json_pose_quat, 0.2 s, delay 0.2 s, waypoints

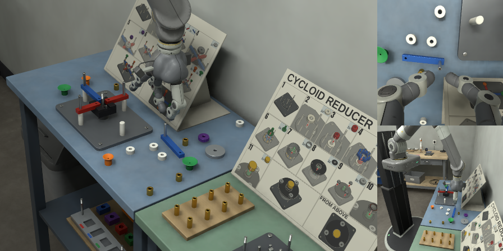R 583 23 98, -1 0 -100, -31 95 1, 17, tips 0 -21 176, 30 124 157, 0 19 178, -30 124 157. Camera 224 -1316 962, 25 80 -55, 96 -27 5
{"arm": {"position": [0.583, 0.023, 0.098], "rotation": [0.004, 0.158, -0.987, -0.002], "gripper": 0.017, "thumb": [0.000, -0.021, 0.176], "index": [0.030, 0.124, 0.157], "middle": [0.000, 0.019, 0.178], "ring": [-0.030, 0.124, 0.157]}}

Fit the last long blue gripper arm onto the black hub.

{"arm": {"position": [0.584, 0.023, 0.091], "rotation": [0.000, 0.159, -0.987, -0.003], "gripper": 0.018}}
